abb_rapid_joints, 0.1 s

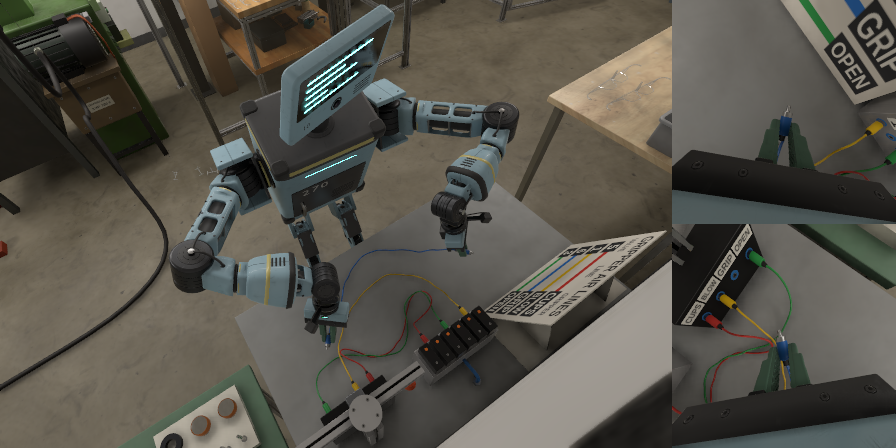R joints 128 39 -114 109 -103 78 -72, 520 -222 109, 28 -21 -94, -59 -81 0, 14. L joints 121 47 -105 117 74 -88 117, 480 258 109, 23 25 -94, 72 -69 0, 14. Torso joints 450. Base. Camera 881 -269 1119, -55 19 -81, 45 89 -10
T_ROB_R: MoveAbsJ [127.5,38.5,-114.4,109.3,-102.7,78.4,-71.8], vmax, fine, tool0;
T_ROB_R: g_MoveTo 13.7;
T_ROB_L: MoveAbsJ [120.9,47.4,-105.5,117.0,74.2,-88.4,116.6], vmax, fine, tool0;
T_ROB_L: g_MoveTo 13.7;
Set_torso [450.0];
Set_base [0.0,0.0,0.0];

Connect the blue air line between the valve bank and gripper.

T_ROB_R: MoveAbsJ [126.7,40.3,-114.6,107.1,-104.0,74.5,-82.3], vmax, fine, tool0;
T_ROB_R: g_MoveTo 0.4;
T_ROB_L: MoveAbsJ [118.7,39.2,-103.7,111.8,73.7,-86.6,112.2], vmax, fine, tool0;
T_ROB_L: g_MoveTo 0.0;
Set_base [0.2,0.0,0.0];
